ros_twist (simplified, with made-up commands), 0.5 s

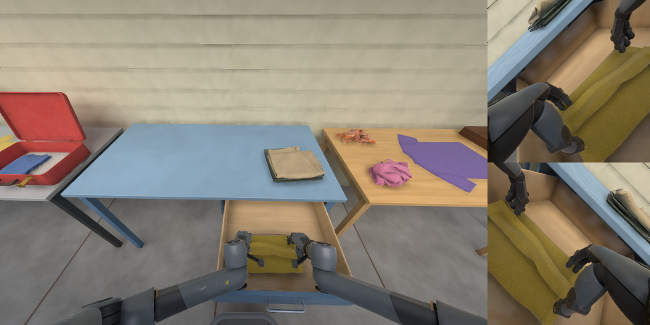R 391 -227 728, -11 -2 -99, 98 15 -11, 68, tips 17 4 124, 27 89 124, 6 89 124, -16 89 121. L 400 -8 726, -10 1 -99, -97 20 10, 68, tips 17 -5 123, 27 -89 125, 6 -89 124, -16 -89 122. Base. Head 0 43. Camera 133 0 1506, 73 0 -68, 0 -100 0

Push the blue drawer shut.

right_twist: {linear: {x: -0.011, y: 0.001, z: 0.008}, angular: {x: 0.00, y: 0.03, z: 0.00}}
right_gripper: {position: 0.068}
right_thumb: {thumb_x: 0.000, thumb_y: 0.000, thumb_z: 0.000}
right_index: {index_x: 0.000, index_y: 0.000, index_z: 0.000}
right_middle: {middle_x: 0.000, middle_y: 0.000, middle_z: 0.000}
right_ring: {ring_x: 0.000, ring_y: 0.000, ring_z: 0.000}
left_twist: {linear: {x: -0.010, y: 0.001, z: 0.007}, angular: {x: 0.00, y: 0.03, z: 0.00}}
left_gripper: {position: 0.068}
left_thumb: {thumb_x: 0.000, thumb_y: 0.000, thumb_z: 0.000}
left_index: {index_x: 0.000, index_y: 0.000, index_z: 0.000}
left_middle: {middle_x: 0.000, middle_y: 0.000, middle_z: 0.000}
left_ring: {ring_x: 0.000, ring_y: 0.000, ring_z: 0.000}
cmd_vel: {linear: {x: 0.000, y: 0.000}, angular: {z: 0.000}}
head: {pan: 0.00, tilt: 0.00}
